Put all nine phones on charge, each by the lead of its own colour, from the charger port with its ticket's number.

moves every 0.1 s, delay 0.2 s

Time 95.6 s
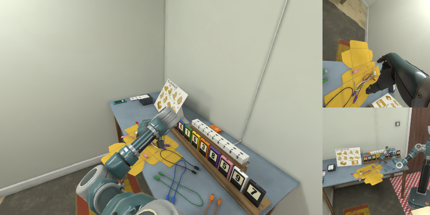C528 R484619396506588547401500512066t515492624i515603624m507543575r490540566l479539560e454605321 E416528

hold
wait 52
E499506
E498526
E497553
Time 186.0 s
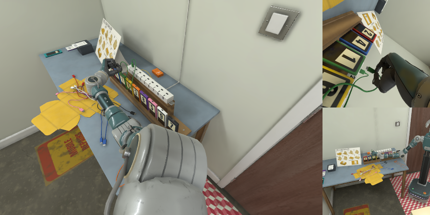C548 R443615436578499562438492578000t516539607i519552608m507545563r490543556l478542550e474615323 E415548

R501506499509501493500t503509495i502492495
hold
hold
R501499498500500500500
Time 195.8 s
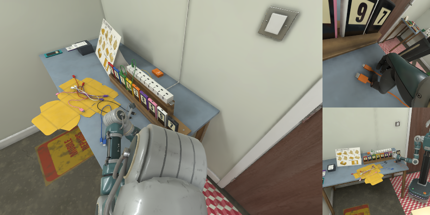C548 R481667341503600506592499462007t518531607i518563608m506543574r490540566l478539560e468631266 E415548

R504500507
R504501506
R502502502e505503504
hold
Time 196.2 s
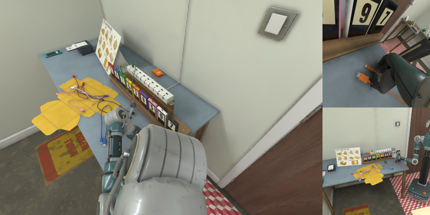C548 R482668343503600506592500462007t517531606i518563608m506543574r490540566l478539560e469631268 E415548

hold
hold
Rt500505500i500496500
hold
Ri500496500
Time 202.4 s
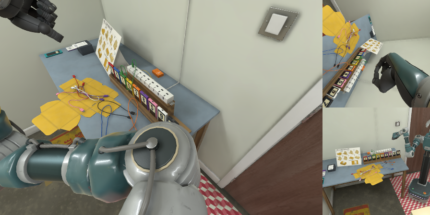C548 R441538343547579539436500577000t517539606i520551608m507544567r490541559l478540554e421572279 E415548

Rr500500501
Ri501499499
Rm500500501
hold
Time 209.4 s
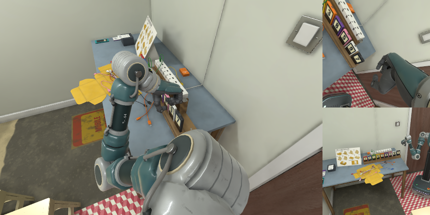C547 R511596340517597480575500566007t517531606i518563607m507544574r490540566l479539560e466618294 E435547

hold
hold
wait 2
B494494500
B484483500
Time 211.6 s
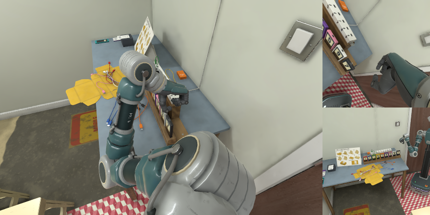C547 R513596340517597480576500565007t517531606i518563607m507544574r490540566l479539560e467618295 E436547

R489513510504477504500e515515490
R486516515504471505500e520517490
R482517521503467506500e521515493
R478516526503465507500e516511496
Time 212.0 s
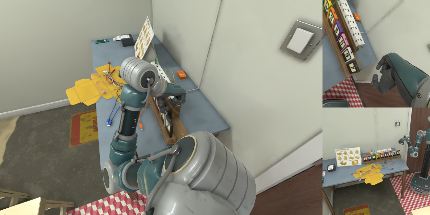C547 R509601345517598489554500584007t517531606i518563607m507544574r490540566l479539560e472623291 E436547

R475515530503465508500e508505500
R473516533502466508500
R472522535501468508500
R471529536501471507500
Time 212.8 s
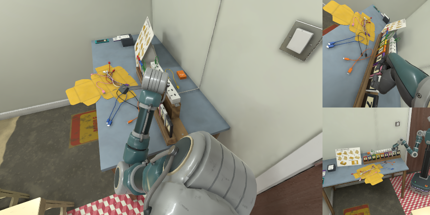C547 R486622372502600500469501595007t517531606i518563607m507544574r490540566l479539560e479626291 E436547

R476550528499483504500
R477549524499484504500
R480545519499486503500e508501508
R483539513499488503500e506500507
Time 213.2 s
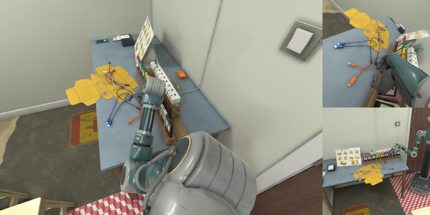C547 R476640383497600497448501586007t517531606i518563607m507544574r490540566l479539560e482628292 E436547

R487532506500492502500
R491526501
R495516498
hold
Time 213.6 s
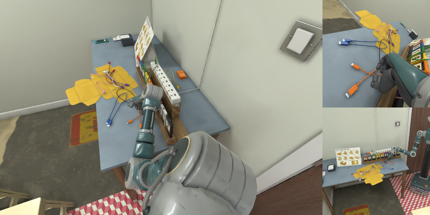C547 R469657388495600495436500577007t517531606i518563607m507544574r490540566l479539560e486629294 E436547

hold
hold
R493504494
R486509488
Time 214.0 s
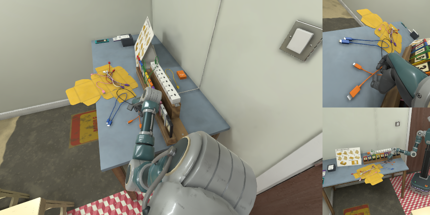C547 R469658388495600496436500577007t517531606i518563607m507544574r490540566l479539560e486629293 E436547

R482514485
R484517487501501500500e501504485
R490518491e510506491
R498515496e511506496
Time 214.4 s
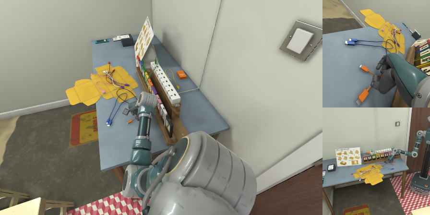C547 R462664383495600496437500577007t517531606i518563607m507544574r490540566l479539560e484630287 E436547

R501508499
R500503499500500500500
hold
hold
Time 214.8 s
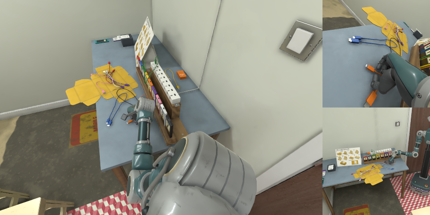C547 R461668382495600496437500578007t517531606i518563607m507544574r490540566l479539560e487632286 E436547

Rt500502501i500498501
Rt500505501i500496501
Ri500496500
Rt500503500i500495500
Ri500495500
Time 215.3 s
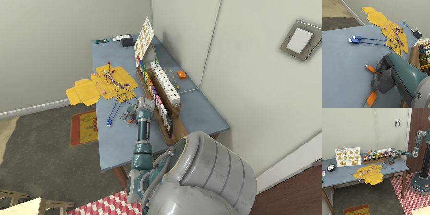C547 R461668382495600496437500578002t517535607i518560608m507544574r490540566l479539560e487632286 E436547

Rt500501500i500495500
Rt500502500i500495500
Rt500502500i500495500
Rt500503500
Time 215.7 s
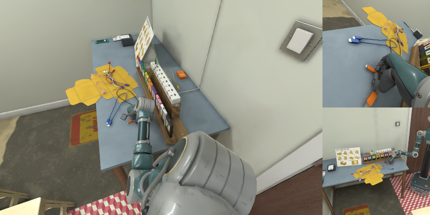C547 R461668382495600496437500578000t517537606i519554608m507544574r490540566l479539560e487632286 E436547

Rt500499500i500500501
Rt501503498i501497498m500500499l500500499
Rt501504498i501496498m500500497r500500498l500500498
Rr500500497l500500497
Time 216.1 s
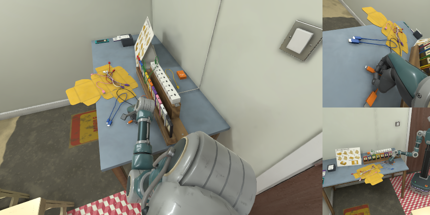C547 R461668382495600496437500578000t517537606i519553608m507544574r490540566l479539559e487632286 E436547

Rm500500497r500500497
Rm500500497r500501497l501501498
hold
Rl500501499
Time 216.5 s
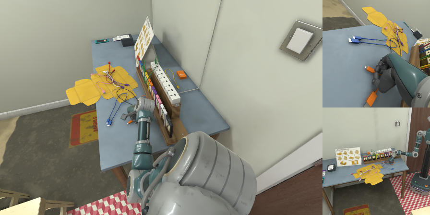C547 R461668382495600496437500578000t518538606i519552608m507544570r490541562l479540556e487632286 E436547

hold
hold
Rm500500501r500500501l500500501
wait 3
R502489496l501499500
R503477494
R503464493502500497500i500496498e508503501
R502457491505500494500e518506502
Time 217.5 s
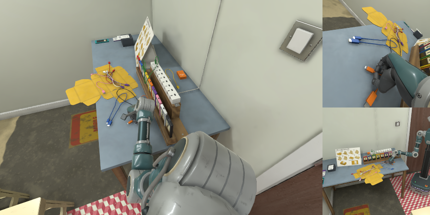C547 R462667382495600496437500578000t518538606i519552608m507544570r490541562l478540556e487632286 E436547

R502453489511501486500i501496498e528509502
R501451488516502480500e535508507
R500450487518502476500t501504498e539505517
R500450487518501476500e535500528
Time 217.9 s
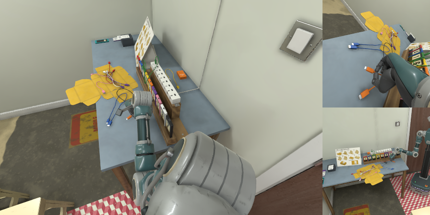C547 R463648379509599508438500578000t517538606i519552608m507544570r490541562l479539556e497635286 E436547

R500450487517501477500l500500501e520495529
R501449488516502477500e504492527
R501446488515503478500m500500501
R501446488515503478500e484489521
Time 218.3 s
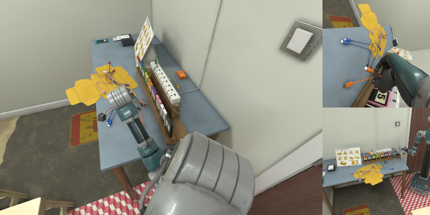C547 R464629375538588529439499580000t518538606i520552608m507544570r490541562l479539556e506635294 E436547

R501445488514503479500e472491509
R502444488513504480500e467490503
R502443489512504481500e466489503
R503442490512504481500e471486509
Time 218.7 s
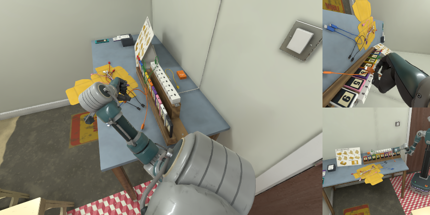C547 R466603371566561545443500582000t518538606i520552608m507544571r490541562l479539557e496630302 E436547

R502442490510504483500e470484509
R502440490509505484500e472480514
R501440490508505486500e470477513
R501439491508506487500e468475512
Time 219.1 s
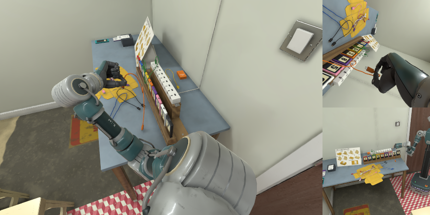C547 R467578367580535549448500586000t518538606i520552608m507544571r490541562l479539557e484623306 E436547

R499438493506506489500
R494440497505506490500t500504498i500496498
R482453509504505492500t500505498m500500499l500500499
R471468520503505494500i501495497
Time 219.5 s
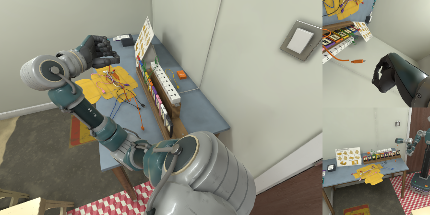C547 R468552364588516544456500590000t518539606i520550607m507544571r490541562l479539557e470610312 E436547

R466479524502504496500t501506497i501495497r500500499
R469485522501504498500t501507497i501494497
R475489518501503499500t501508496i501494496m500500499
R482491513501502500500t500503499i500498499m500500497r500500497l501501498
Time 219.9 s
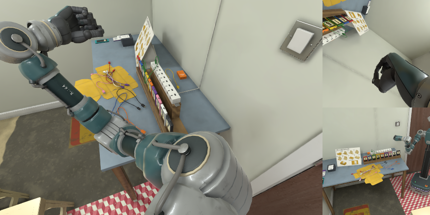C547 R458539371592508538462500592000t517539606i520550607m507544570r490541562l478539556e464600315 E436547

R490495507t500502499i500499499
R497498501t500501499r500501498
Ri500499499r500501500
Rr500500501
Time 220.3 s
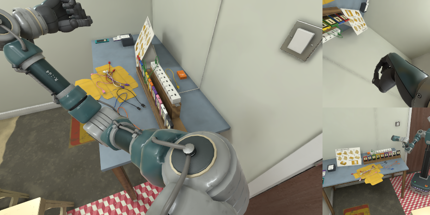C547 R449536377594507535465500594000t517540606i519551607m507544567r490541559l479540554e459592317 E436547

Rm500500501
hold
R500499498
R500499497l500500501
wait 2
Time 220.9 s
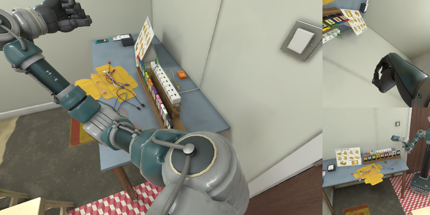C547 R449536377593507535465500594000t517539606i519551607m507544568r490541560l479540554e459592317 E436547

hold
R500505496497498506500t500501499i500500499r500500501
R500512494495496513500t500497500i499505500m499500502r500500502l500500502
R499522490493494518500t500492502i499511501
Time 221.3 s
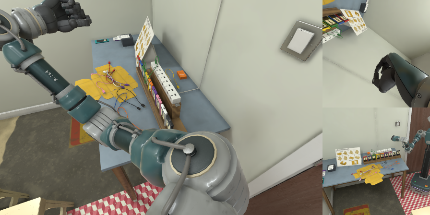C547 R449536377593507535465500594000t517539606i519551607m507544568r490541560l479540555e459592317 E436547

R498532487492493520500t500491501i498512501m500500502r500500502
R496543485491493520500m500500502r500500502l500500502
R495551483491493519500m500500502
R495556482491494516500m500500502r500500502e509531474
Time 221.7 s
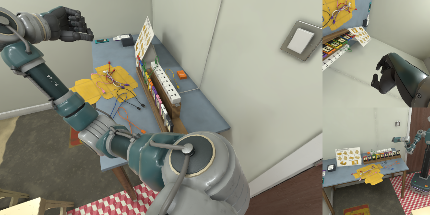C547 R447551372583538541455500589008t517531607i518564608m506544571r490541563l478540557e457597308 E436547

R495558482492495514500t501500500i500499500m500500502l500499501
R495558483492495514500m500500502r500499501
R495557483492495515500t500501500m500500502r500499501l501499501e519531476
R496553483490495515500e522527483
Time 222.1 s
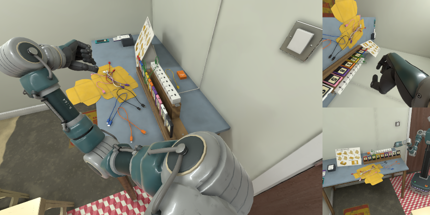C547 R444576366568560542448500585009t518530607i518564608m506543573r490541565l478539559e462611296 E436547

R498548485489494516500e524524489
R499537489488493517500e520517492
R499527492488493517500e516512498
R500518494489494515500e512507502
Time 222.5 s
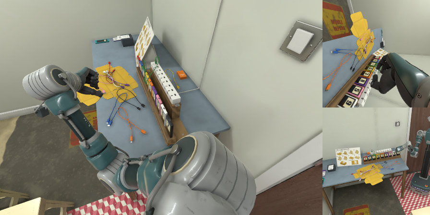C547 R442597360549579536440500580007t517531606i518564608m506543574r490540566l479539560e471621291 E436547

R501512495491495512500e507505501
R501505497494497507500
hold
hold
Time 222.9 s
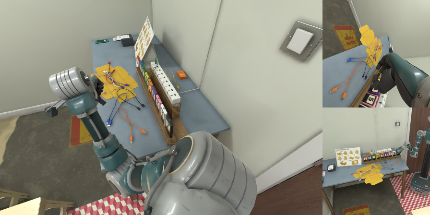C547 R442603358532590528435500576007t517531606i518564608m506543574r490540566l479539560e474624291 E436547

hold
R502503499500494500500
R505507500500486501500
R508512501499479502500
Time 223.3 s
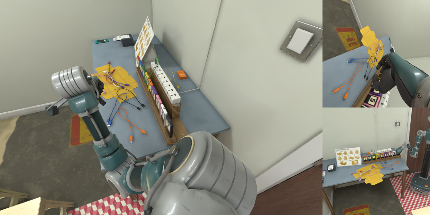C547 R442604358531591528433500574007t517531606i518564608m506543574r490540566l479539560e475624291 E436547

R511517502497474503500e529513507
R515527504495471504500e547516517
R520535506492471504500e561516522
R523542508489474504500e567512521
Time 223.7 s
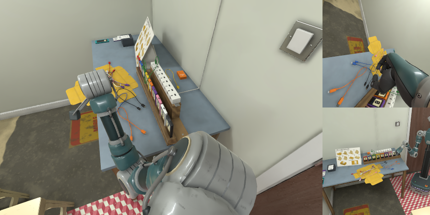C547 R445611360517593533411500546007t517531606i518564608m506543574r490540566l479539560e487629294 E436547

R524546509487477504500e559507516
R524547510484480504500
R522546511481481503500
R519542510478483502500
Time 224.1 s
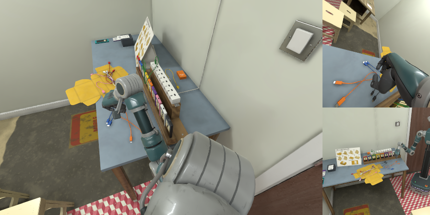C547 R453630364503598519401501513007t517531606i518564608m506543574r490540566l479539560e509633300 E436547

R516538508478486501500e520489525
R512534503480490500500e526488524
R510532498484494499500e521491517
R506528494490497499500
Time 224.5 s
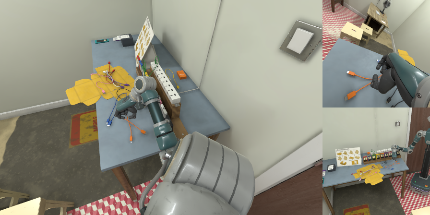C547 R460647366501599489400500492007t517531606i518564608m506543574r490540566l479539560e517629309 E436547

R503523492496499500500
R501513493499499500500
R501504497500500500500
hold
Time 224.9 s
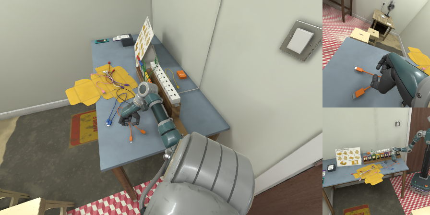C547 R462657364502598479401500489007t517531606i518564608m506543574r490540566l479539560e520629309 E436547

hold
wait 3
R500498499
hold
hold
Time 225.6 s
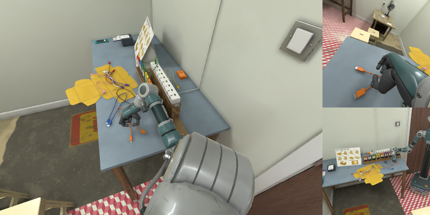C547 R462657364502598479401500489007t517531606i518564608m506543574r490540566l479539560e520629309 E436547

hold
R501486499
R501471499e512491514
R501456499e524484524
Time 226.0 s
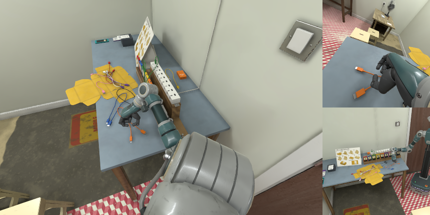C547 R462655364502598479401500489007t517531606i518564608m506543574r490540566l479539560e520629310 E436547

R501447498e529476531
R501439499e531468537
R500435499e533459541
R500435498e528455539
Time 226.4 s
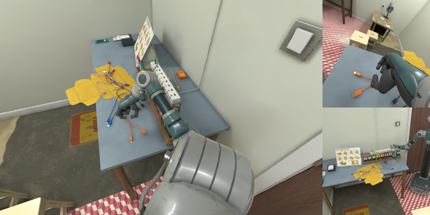C547 R462634364503598480401500489007t517531606i518564608m506543574r490540566l479539560e531620322 E436547

R500437498e519457533
R500445498e510463526
R501453499e509465522
R501461499e506471517
